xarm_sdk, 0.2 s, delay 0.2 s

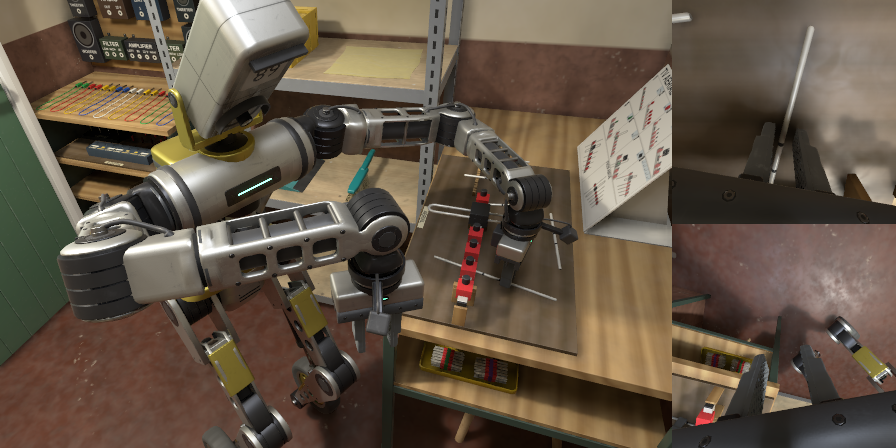R 455 -50 1011, 0 0 -100, -54 -84 0, 35. L 453 349 848, 0 0 -100, 24 -97 0, 20. Base. Camera 743 -359 1547, -60 52 -61, 68 73 -5
right.set_servo_cartesian([455.2, -49.8, 1010.6, -180.0, 0.0, -32.5])
right.set_gripper_position(268)
left.set_servo_cartesian([452.7, 348.7, 847.9, 179.9, 0.3, 13.6])
left.set_gripper_position(155)
base.move(0.0, 0.0, 0.0)

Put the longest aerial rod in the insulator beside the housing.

right.set_servo_cartesian([455.1, -49.9, 1010.6, -179.9, 0.0, -32.5])
left.set_servo_cartesian([452.6, 348.7, 841.9, 179.9, 0.2, 13.6])
